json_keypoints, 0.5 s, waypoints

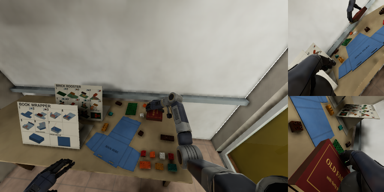R 649 -134 873, 38 -8 -92, 21 98 0, 96, tips 15 -19 119, 21 113 119, 5 111 124, -12 110 120, -27 100 104. L 268 360 869, 48 -5 -88, -78 44 -45, 96, tips 15 12 123, 21 -106 124, 4 -106 125, -13 -107 122, -28 -104 102. Base. Camera 119 -6 1444, 79 -6 -61, -7 -100 0
{"right": {"points": [602.5, -124.0, 983.5, 636.3, -190.7, 873.2, 660.9, -77.4, 873.2], "thumb": [15.4, -19.3, 119.4], "index": [21.1, 112.5, 119.3], "middle": [5.0, 110.8, 124.4], "ring": [-12.4, 109.6, 119.8], "little": [-27.5, 100.5, 104.3]}, "left": {"points": [210.2, 365.7, 974.4, 222.3, 385.4, 843.2, 312.9, 334.9, 895.2], "thumb": [15.0, 12.0, 123.1], "index": [21.1, -105.7, 124.2], "middle": [4.0, -106.2, 125.3], "ring": [-12.6, -106.8, 121.6], "little": [-28.2, -104.4, 102.2]}, "base": [0.0, 0.0, 0.000]}

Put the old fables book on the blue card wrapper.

{"right": {"points": [602.9, -123.4, 1002.8, 636.7, -190.1, 892.4, 661.3, -76.7, 892.4], "thumb": [9.0, -2.7, 123.4], "index": [20.8, 94.9, 124.5], "middle": [5.1, 92.6, 126.7], "ring": [-11.4, 102.4, 122.0], "little": [-28.3, 103.6, 102.2]}, "left": {"points": [209.9, 365.7, 974.3, 222.1, 385.5, 843.1, 312.6, 334.9, 895.2]}}
